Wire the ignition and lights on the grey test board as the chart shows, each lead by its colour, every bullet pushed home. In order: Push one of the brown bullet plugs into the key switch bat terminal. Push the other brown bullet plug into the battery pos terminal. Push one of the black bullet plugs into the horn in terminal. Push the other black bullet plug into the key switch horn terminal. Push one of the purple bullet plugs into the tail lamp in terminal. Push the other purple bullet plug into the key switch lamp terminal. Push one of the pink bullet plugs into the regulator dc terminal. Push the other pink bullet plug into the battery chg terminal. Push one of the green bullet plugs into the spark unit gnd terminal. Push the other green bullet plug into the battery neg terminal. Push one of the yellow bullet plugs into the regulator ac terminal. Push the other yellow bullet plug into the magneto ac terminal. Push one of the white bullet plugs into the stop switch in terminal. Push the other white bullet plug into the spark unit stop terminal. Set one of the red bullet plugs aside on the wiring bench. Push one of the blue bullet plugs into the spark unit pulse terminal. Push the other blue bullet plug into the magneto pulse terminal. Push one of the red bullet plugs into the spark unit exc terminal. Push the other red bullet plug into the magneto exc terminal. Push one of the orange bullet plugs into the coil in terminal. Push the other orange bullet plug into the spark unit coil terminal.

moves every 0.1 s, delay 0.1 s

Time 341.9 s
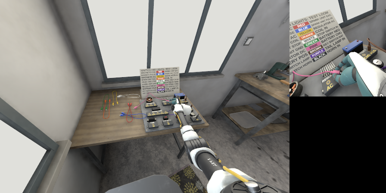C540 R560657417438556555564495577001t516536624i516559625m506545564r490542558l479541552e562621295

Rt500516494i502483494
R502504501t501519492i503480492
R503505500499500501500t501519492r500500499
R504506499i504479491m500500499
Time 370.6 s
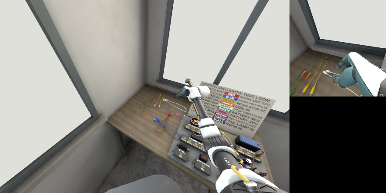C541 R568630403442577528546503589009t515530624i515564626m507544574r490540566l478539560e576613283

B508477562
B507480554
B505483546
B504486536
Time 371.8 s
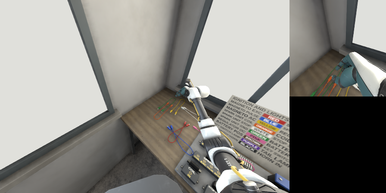C541 R568629402443577528546502589009t515530624i515564626m507544574r490540566l478539560e578613285

R501497494499496498500
R503496492498493496500
R506495490497489493500
R508494487497484490500
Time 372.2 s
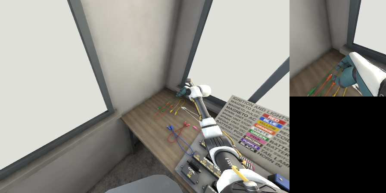C541 R569629401444580523540502592009t515530624i515564626m507544574r490540566l478539560e579612286

R510494484497479488500
R512495481497475485500
R512495479498471483500
R512498477500468482500
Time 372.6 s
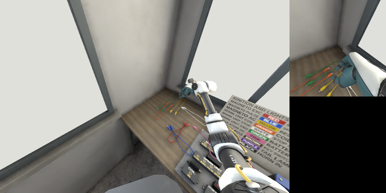C541 R573628394455589504512502599009t515530624i515564626m507544574r490540566l478539560e583607288

R511499476502466482500
R512501475504466482500
R512501473506465482500
R512503471509464482500
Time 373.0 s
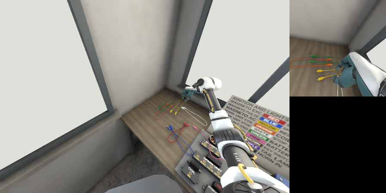C541 R578628385480598491467502594009t515530624i515564626m507544574r490540566l478539560e587603289

R512503470510464484500
R513504468512464486500
R514504467514464487500
R515506466515464489500
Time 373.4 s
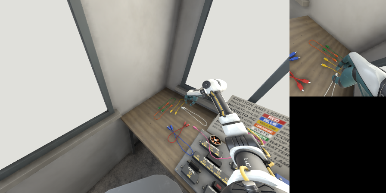C541 R584630375504600501426502568009t515530624i515564626m507544574r490540566l478539560e595601281

R515506465515464492500
R515506465515465494500
R515506465516466496500
R515506465515468498500
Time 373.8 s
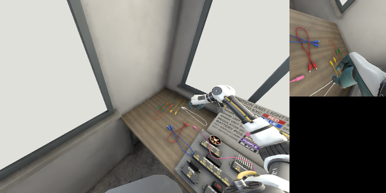C541 R588633364509596525403503526009t515530624i515564626m507544574r490540566l478539560e611589267

R514505465514469501500
R514505465513470502500
R513505465513470504500
R512505464512471505500
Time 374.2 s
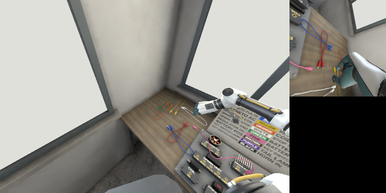C541 R593636354495590543401502485009t515530624i515564626m507544574r490540566l478539560e619564263

R511506464511472506500
R510505466510476505500
R507505470508480505500
R505502476505485503500
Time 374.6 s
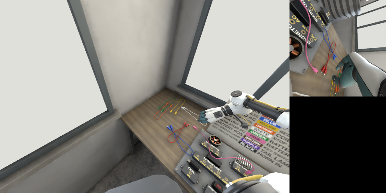C541 R596639345472582550413500452009t515530624i515564626m507544574r490540566l478539560e619561263

R502501482503490502500
R500499487501495501500
hold
hold
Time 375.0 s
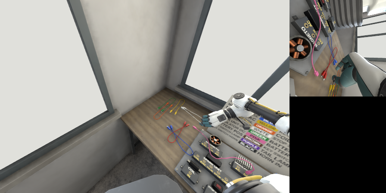C541 R597640341463579549419499441009t515530624i515564626m507544574r490540566l478539560e619566262

hold
hold
R499502494500501499500t500497500i500503500
R499509496500502499500
R498521499499503498500
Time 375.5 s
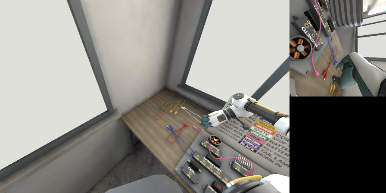C541 R597642342464580549419500442011t515529624i515565626m507544575r490540566l478539560e619567261

R497530502497504497500
R496535504496505497500
R496534505497505497500
R496527503498504498500
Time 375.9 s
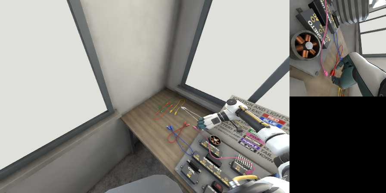C541 R596654344469583547416499446013t515527624i515566626m507544575r490540566l478539560e615585261

R497520500499502498500
R498513498
R499509498
R499506497
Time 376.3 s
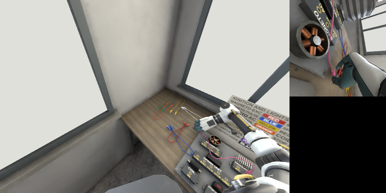C541 R596662346472584546415500448013t515527624i515566626m507544575r490540566l478539560e609595263

R500503497
hold
hold
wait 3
R499497495
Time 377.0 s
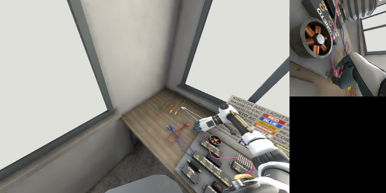C541 R596664346472584547415500448013t515527624i515566626m507544575r490540566l478539560e608597264

R498496494
R498495494
hold
hold
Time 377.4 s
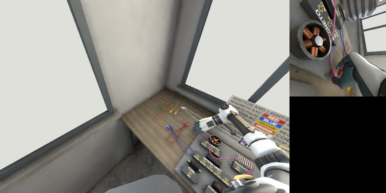C541 R595663345472584547415500448013t515527624i515566626m507544575r490540566l478539560e609596263

hold
R500499497
R500500497
R500501496
R499501496
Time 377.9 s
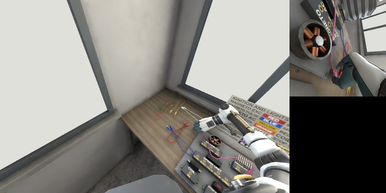C541 R595664345472584547415500448013t515527624i515566626m507544575r490540566l478539560e609596263

hold
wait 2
Rt500506500i500494500
hold
Ri501493500
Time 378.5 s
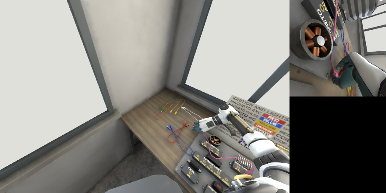C541 R595664345472584547415500448011t515528624i515565626m507544575r490540566l478539560e608597263

Rt500504500i501493500
Rt500504500i501493500
Rt499500500
Rt500505498i501493497m500500499l500500499
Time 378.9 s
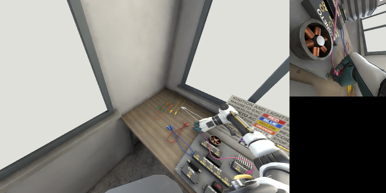C541 R595664345472584547415500448003t515533625i516558627m507544575r490540566l478539560e608597263

Rt501511496i502489495m500500497r500500497l500500497
Rt502516494i502487494l501500497
Rt502515495m500500497r500500497
Ri502486495m500500497r500500497l501501498
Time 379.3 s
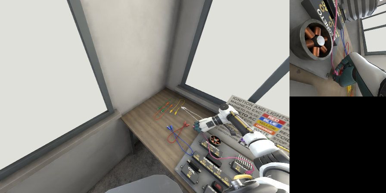C541 R595664345472584547415500448001t515534624i516556625m507544572r490540563l479539557e608597263

Rm500500497l500500498
Rm500500497r500500497l500500498
Rm500500497r500500497l500500498
hold
Rt502517494i503483493m500500497r500501498l500501498
R500496496t503525490i505476488m500500497
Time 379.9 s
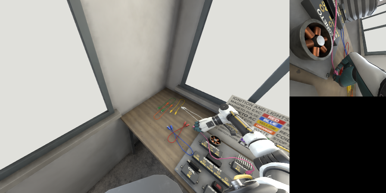C541 R595664345472584547415500448001t515534624i516556626m507544567r491540559l479540554e608597263

R500493496t503526490i505475488m500500497l500501498
R500487496t504526489i505475488m500501498r499501499
R500481497l500501499
R501472498500502499500
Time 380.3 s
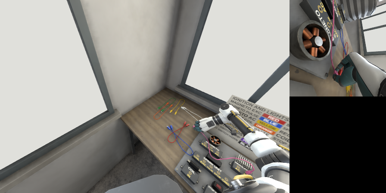C541 R595662345472584547415500448000t515535624i516555625m507545563r490541557l478541551e610595263

R503465499499504498500r500501499
R506459502497508497500
R510458506494513495500
R514459512491519494500
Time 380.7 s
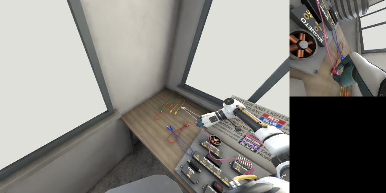C541 R596651347476586546412501452000t515535624i516556625m507545563r490542556l478542551e615584262

R516463515489525493500
R517467518487530493500
R516471519485534493500
R514476519485535496500
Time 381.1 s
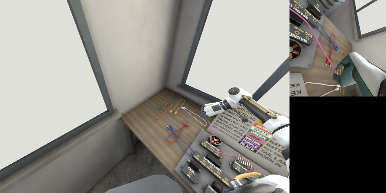C541 R604637354497593536402504481000t515535624i516556625m507545563r490542556l478542551e616577264

R512479518485535498500
R510483514487532500500
R507487510490527500500
R505491505493519501500
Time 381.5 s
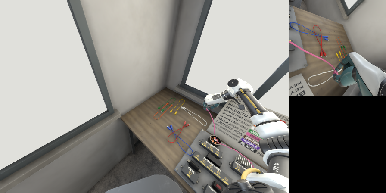C541 R610629362512598514404508525000t515535624i516556625m507545563r490542556l478542551e610585272

R502494501496512501500
R501496499498506500500
hold
hold
